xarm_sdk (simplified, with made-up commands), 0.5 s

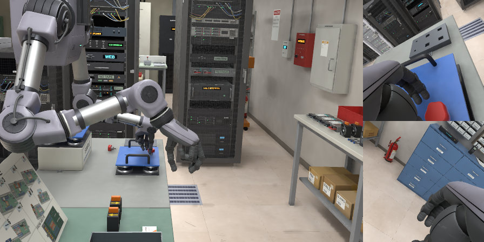R 429 -381 303, 0 0 -100, 100 0 0, 31, tips 15 24 125, 22 69 125, 5 69 125, -11 40 66, -27 37 59. L 321 474 79, 0 0 -100, 41 -91 1, 42, tips 14 -14 125, 23 -71 125, 5 -72 125, -11 -40 66, -27 -38 59. Base. Camera 345 -1382 668, 7 97 -23, 100 -7 4
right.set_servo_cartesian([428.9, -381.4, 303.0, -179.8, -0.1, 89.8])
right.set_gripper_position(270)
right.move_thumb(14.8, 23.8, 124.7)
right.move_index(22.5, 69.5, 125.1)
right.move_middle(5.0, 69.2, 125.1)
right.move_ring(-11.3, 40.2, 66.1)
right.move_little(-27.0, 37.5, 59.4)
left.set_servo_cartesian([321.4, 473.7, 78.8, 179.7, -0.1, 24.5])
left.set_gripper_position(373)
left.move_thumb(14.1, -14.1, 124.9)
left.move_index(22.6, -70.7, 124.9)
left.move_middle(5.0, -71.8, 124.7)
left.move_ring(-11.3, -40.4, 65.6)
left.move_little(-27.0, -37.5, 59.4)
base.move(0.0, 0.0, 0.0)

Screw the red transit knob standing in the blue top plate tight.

right.set_servo_cartesian([428.7, -380.5, 302.5, -179.9, 0.0, 90.0])
right.set_gripper_position(274)
right.move_thumb(14.8, 23.9, 124.7)
right.move_index(22.3, 70.2, 124.7)
right.move_middle(5.0, 69.2, 125.5)
right.move_ring(-11.4, 40.2, 65.5)
right.move_little(-27.3, 37.5, 58.9)
left.set_servo_cartesian([330.5, 504.3, 78.6, 180.0, 0.0, 24.5])
left.set_gripper_position(318)
left.move_thumb(14.9, -21.1, 124.9)
left.move_index(22.9, -72.8, 125.1)
left.move_middle(5.0, -72.8, 124.6)
left.move_ring(-11.4, -40.3, 66.2)
left.move_little(-27.2, -37.2, 59.4)
base.move(0.0, 0.1, 0.0)
